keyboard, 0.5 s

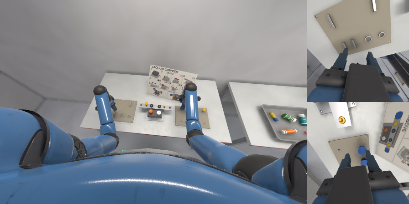R 244 761 428, -1 100 0, 10 0 100, 48. L -337 751 397, 0 100 0, 81 0 -58, 59. Base. Head 6 59. Camera 894, 0 86 51, 100 0 0

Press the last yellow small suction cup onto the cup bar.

R> d113 f26 s3
